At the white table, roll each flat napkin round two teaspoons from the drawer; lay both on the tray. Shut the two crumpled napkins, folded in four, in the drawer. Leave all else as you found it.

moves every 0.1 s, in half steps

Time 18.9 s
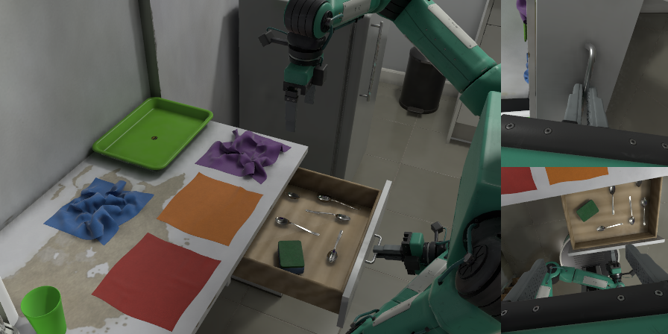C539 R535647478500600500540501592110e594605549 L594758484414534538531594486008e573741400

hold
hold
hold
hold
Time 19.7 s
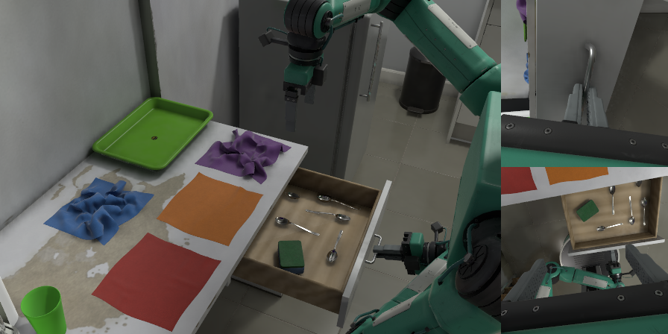C539 R535648478499600500540501592110e594605549 L594758484414534538531594486008e573741400

R518546520500500500491
R523558527
R522558525500500500495
R521556521
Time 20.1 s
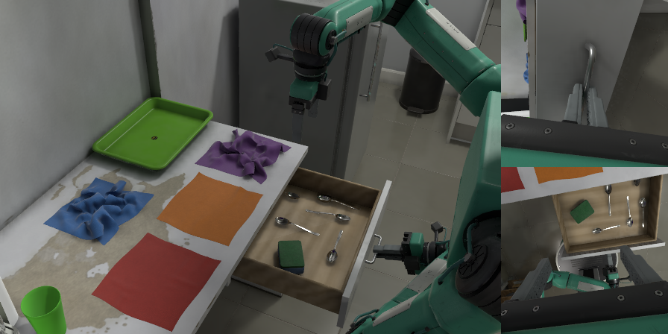C539 R539660484500600500540500592096e597611556 L594758484414534538531594486008e573741400

R518552520500500500495e516524526
R519552522e517522523
R520556524500500500491
R525574530
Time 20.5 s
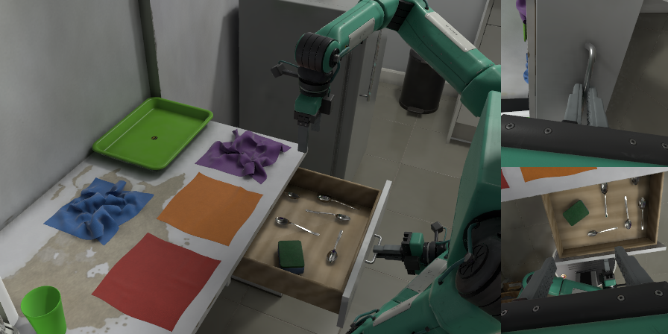C539 R542670488500600500540500592082e600617561 L594758484414534538531594486008e573741400

R528590538500502500490
R531596539e528550533
R529594535500500500491e529546530
R526590532e524546524
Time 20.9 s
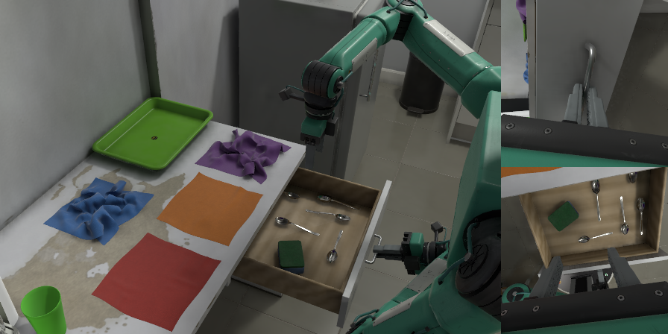C539 R548693497500600499541501591063e606627568 L594758484414534538531594486008e573741400

R523584531500500500490e523546522
R520580528e519546518
R518578525503502501491e516540515
R514574520e509538509
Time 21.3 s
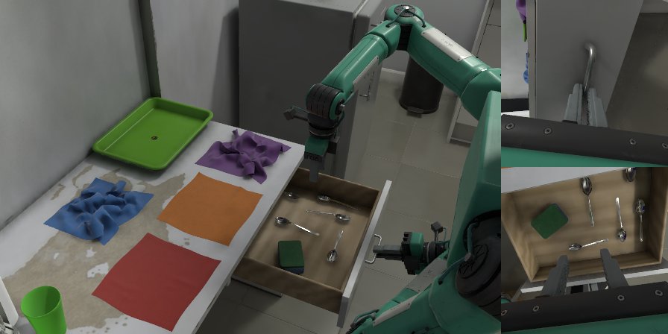C539 R552710503500600500541500591044e611636573 L594758484414534538531594486008e573741400

R512570516500500500496e508534507
R509566516
R507562515500500500497
R504558514
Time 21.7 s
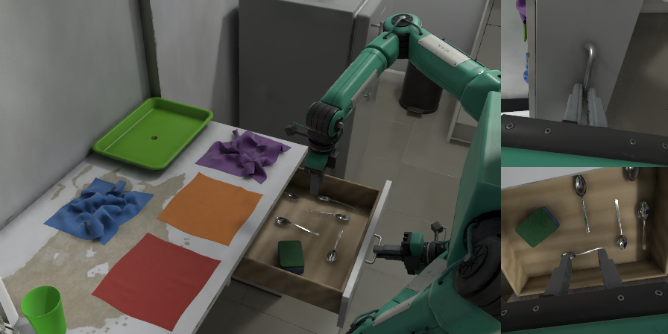C539 R553724507500600500541500591037e612643574 L594758484414534538531594486008e573741400

R503556512500500500496
R501550511
R500548509501500502497
R497546508
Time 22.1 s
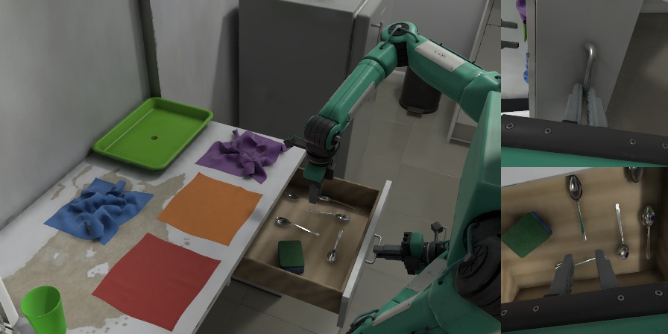C539 R553735509500600500541500591030e613650575 L594758484414534538531594486008e573741400

R494538507
R497522503
hold
hold
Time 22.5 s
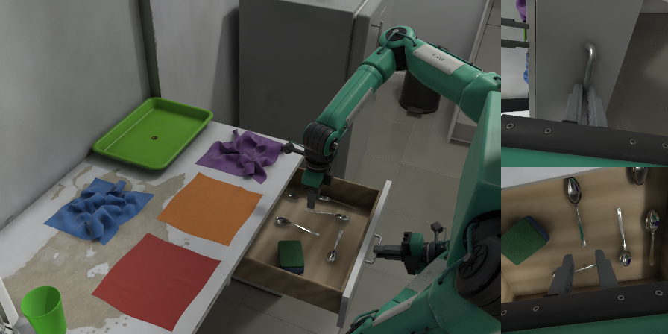C539 R552740510500600500541500591030e612653574 L594758484414534538531594486008e573741400

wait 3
R501496497
R500496496
hold
hold
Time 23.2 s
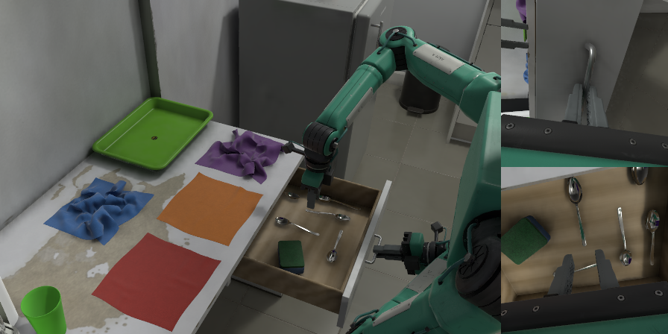C539 R552739510500600500541500591030e612653574 L594758484414534538531594486008e573741400

R502498499
R500502500
R489526505e486506493
R476550509e477520489
R470560512
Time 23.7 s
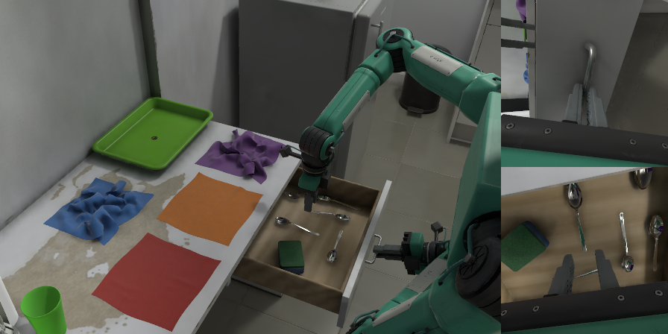C539 R550745511500600500541500591030e610654573 L594758484414534538531594486008e573741400

R475558512
R482552508
R486546504500500500497
R493544503
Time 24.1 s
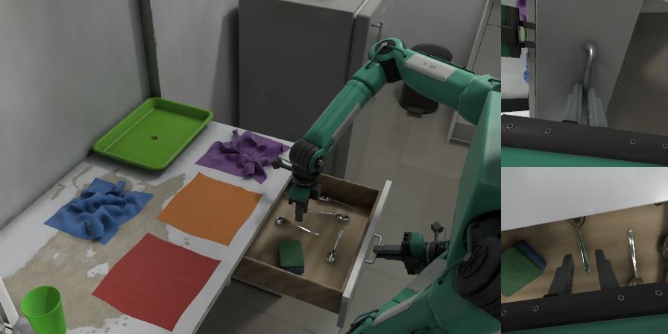C539 R545757513500600500541500591027e606661571 L594758484414534538531594486008e573741400

R496542502
R498536501
R499532498501500502497
R499526498
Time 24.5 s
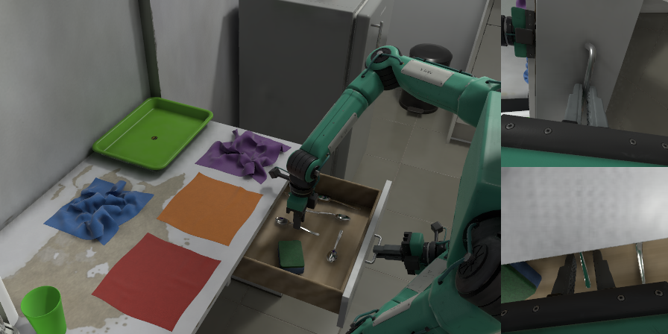C539 R544764514500600500541500591024e605666569 L594758484414534538531594486008e573741400

R500518500
R500506500
hold
R501498497500500500496
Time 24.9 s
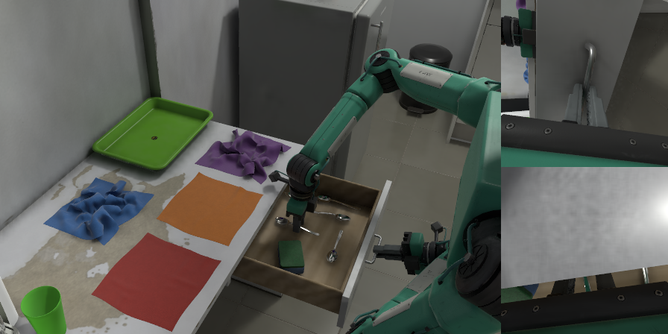C539 R544768514500600500541500591024e604667569 L594758484414534538531594486008e573741400

hold
R501498497500500500496
hold
R502498499500500500496
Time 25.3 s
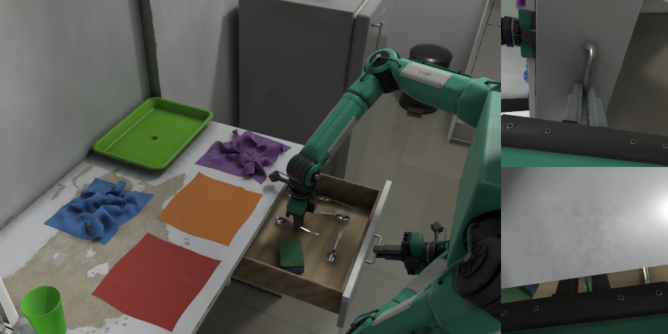C539 R544768513500600500541500591016e604667569 L594758484414534538531594486008e573741400

hold
R500498500500500500497
hold
R501498497500500500497
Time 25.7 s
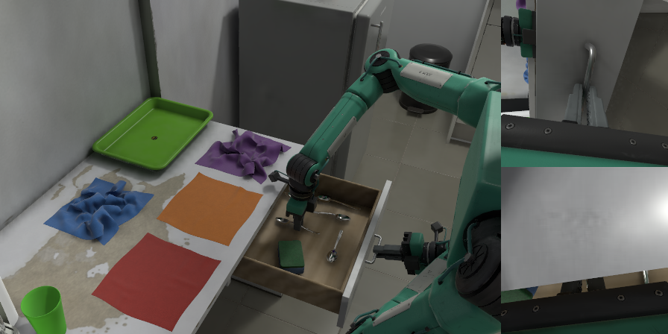C539 R544768514500600500541500591008e604667569 L594758484414534538531594486008e573741400

hold
hold
hold
R515484493
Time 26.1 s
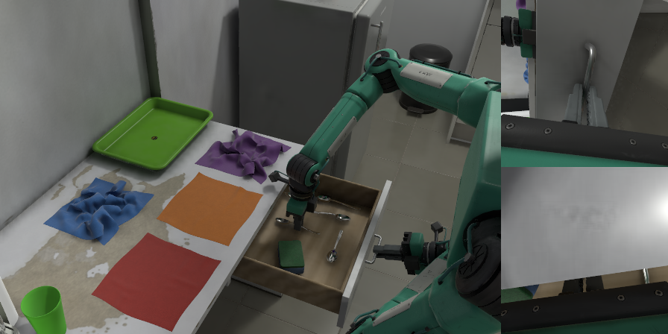C539 R544767513500600500541500591005e604667569 L594758484414534538531594486008e573741400

R529468487
R530456484
R521452488500502500500e509470509
R511444491500514500500
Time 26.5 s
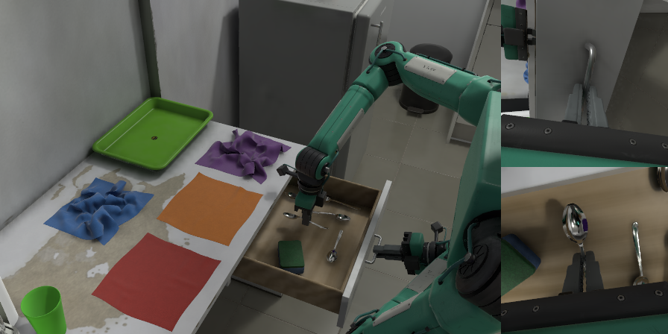C539 R549758511499600500543501590005e607663571 L594758484414534538531594486008e573741400

R503436492502528499500
R498428490502534499500
R493422485500536500500
R494422483500536500500
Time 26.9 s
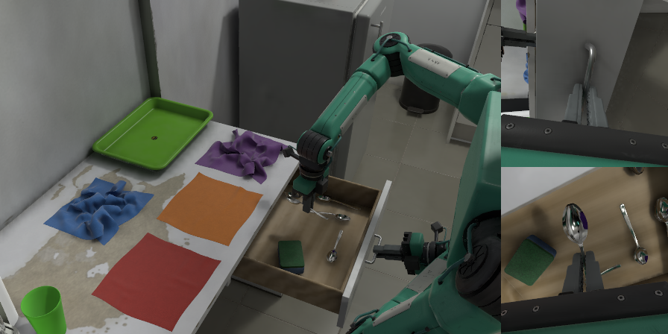C539 R549743509499600500564500577005e609656572 L594758484414534538531594486008e573741400

R493428481500536500500
R493440479500536500500
R491454480500536500500
R489470481500534500500
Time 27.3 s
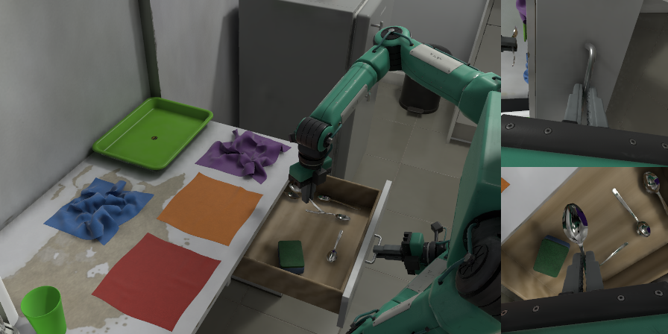C539 R547733505500600500580500560005e607652572 L594758484414534538531594486008e573741400

R484480481500534500500e477490489
R481486482500536500500
R475486485500536500500
R467488486500536500500
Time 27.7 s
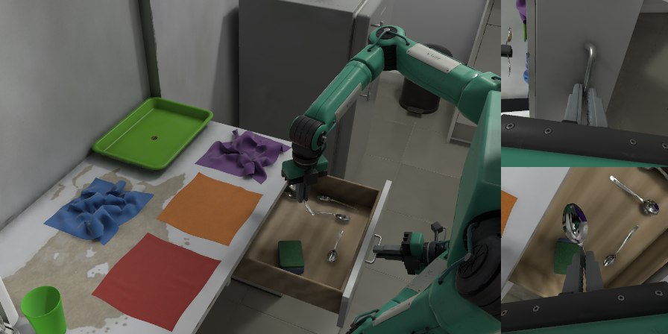C539 R542729502500600500594500535005e603650569 L594758484414534538531594486008e573741400

R461488487501534502500
R455488488501534502500
R451488490501536502500
R446492492500536500500
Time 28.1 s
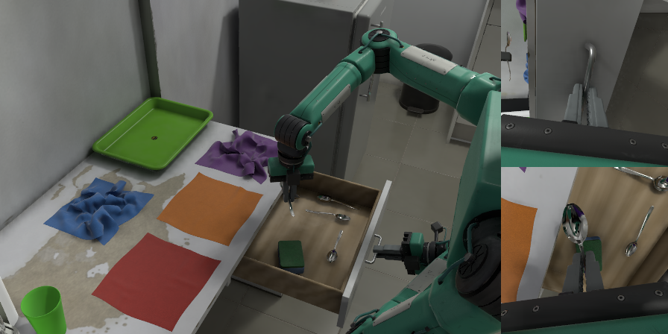C539 R532727499500600500600500509005e596650565 L594758484414534538531594486008e573741400

R441492492500534500500
R438492494501534502500
R435492493501536502500
R429494493501536502500e453498460
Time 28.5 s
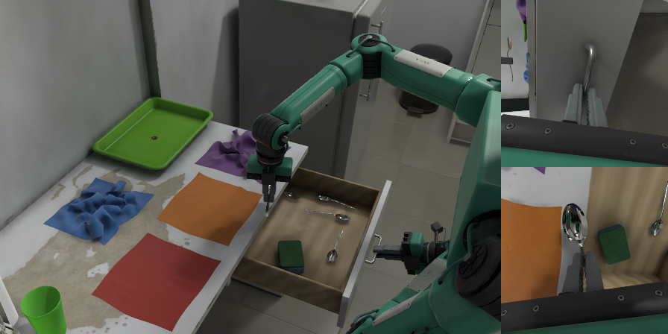C539 R519726498500600500599500483005e588651559 L594758484414534538531594486008e573741400

R424496493500536500500
R422496494501536502500
R429498493501532502500
R454496495501520502500
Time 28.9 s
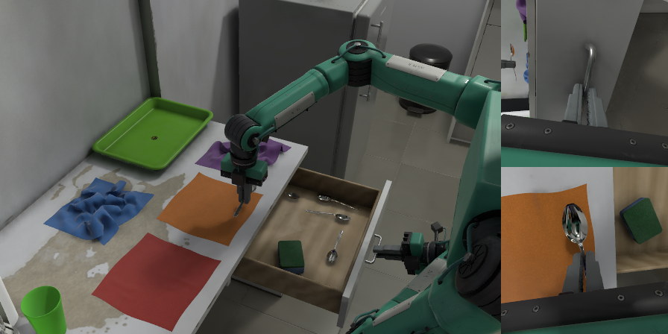C539 R503726496500600500592500460005e579652550 L594758484414534538531594486008e573741400

R484496499
hold
hold
hold
hold
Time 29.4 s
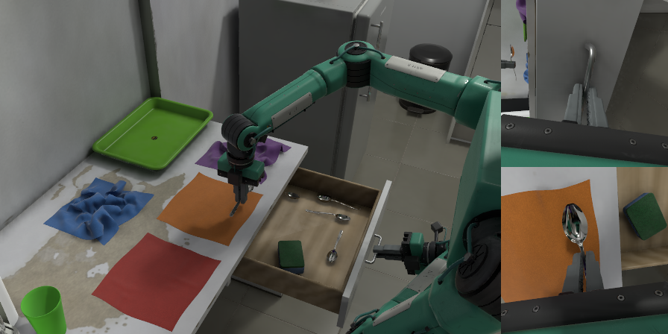C539 R502726497500600500591500459005e578652548 L594758484414534538531594486008e573741400

R478512501
R456524505
R456530505
R470526503
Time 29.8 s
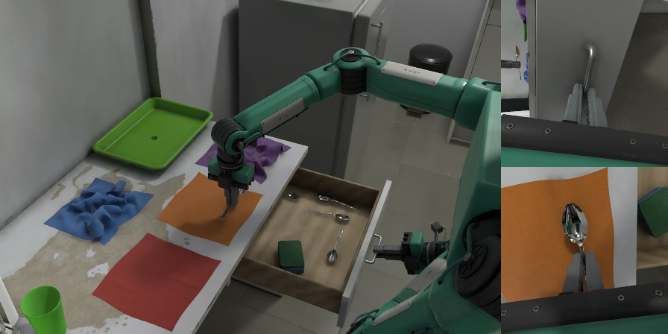C539 R495730497500600500591500459005e574655544 L594758484414534538531594486008e573741400

R487522501
R496520500
R500518500
R502512499500500500513
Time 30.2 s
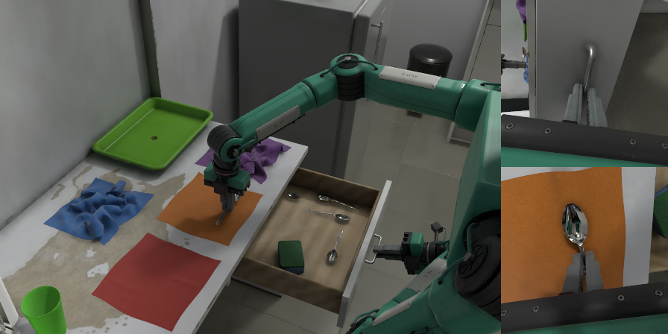C539 R493735498500600500591500459005e573658542 L594758484414534538531594486008e573741400

R502504499
hold
hold
hold
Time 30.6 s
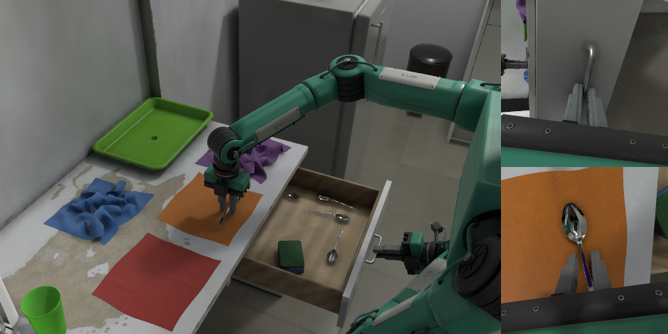C539 R493736498500600500591500459018e573658541 L594758484414534538531594486008e573741400

R502498499
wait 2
R504476498
R505456497
R505452497
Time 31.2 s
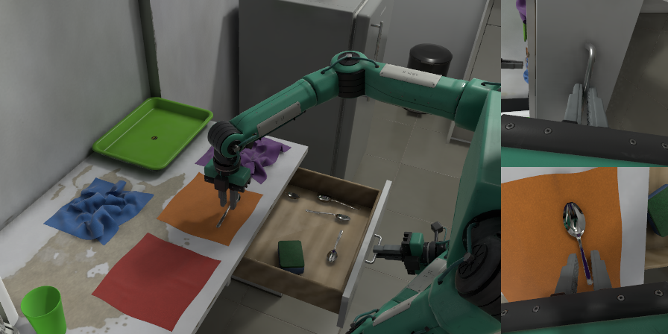C539 R494731497500600500591500459018e573656542 L594758484414534538531594486008e573741400

R510466498500498500500
R519478502500486500500
R532488507500474500503
R550492517500466500500
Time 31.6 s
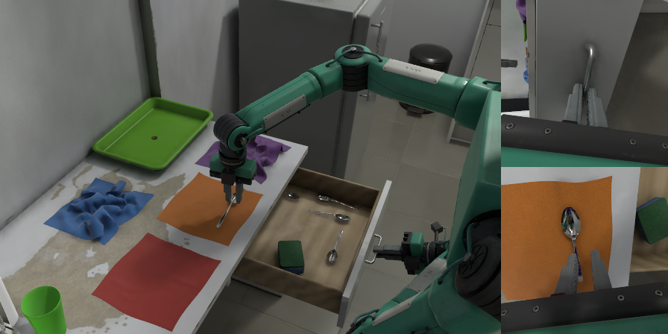C539 R498726498499600500596501471021e576653546 L594758484414534538531594486008e573741400

R565494527500464500500
R580494536499464498500
R589494540501464497500
R598494545501464497500
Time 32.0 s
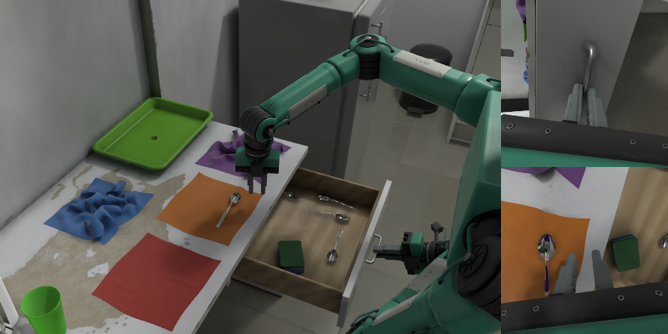C539 R515725507500600501600500497021e588651558 L594758484414534538531594486008e573741400

R601496546500466500500e579488562
R599496547500466500503e586486557
R594496542499464498500
R586498539499464498500
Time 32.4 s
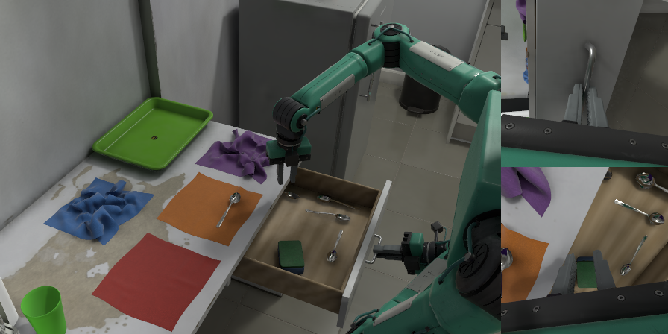C539 R533725516499600500598501520024e605649571 L594758484414534538531594486008e573740400

R577498533499464498500
R568502528502466495500
R562504524507466492500
R557508522509466491500
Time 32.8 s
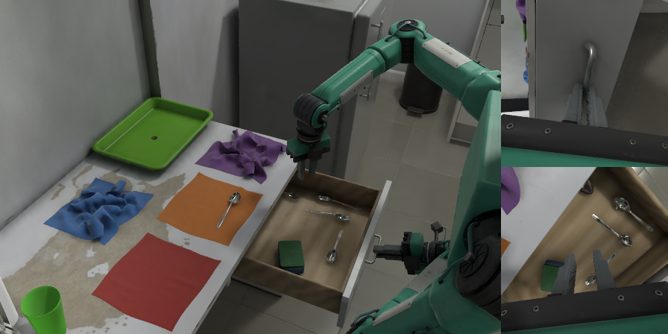C539 R549726523502600503588497547024e618648577 L594758484414534538531594486008e573740399

R554512521507466492500
R553518520507466490500
R553522520507466490500
R550526519507466492500
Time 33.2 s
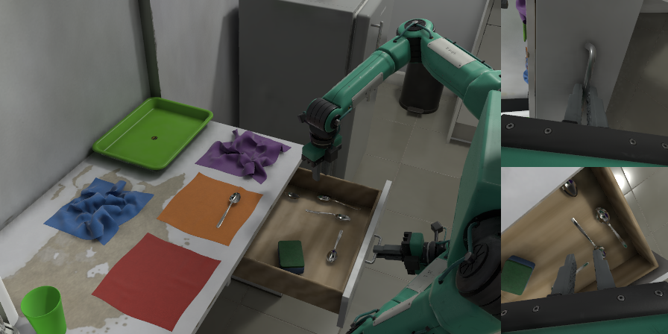C539 R560730528506599510573489567024e625649579 L594758484414534538531594486008e573740399

R549530519507466492500e520500504
R545534517507466492500e515504504
R542536516507466492500e512508503
R540538515507466492500
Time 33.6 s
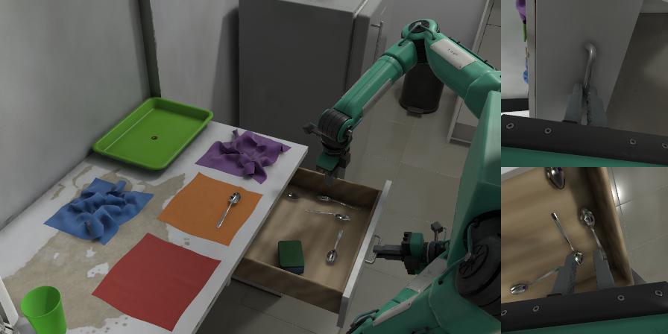C539 R569738532508598517554481582024e629650580 L594758484414534538531594486008e573741400

R536540512507466492500
R535542510507468492500
R530540508508470494500
R520526504505480496500
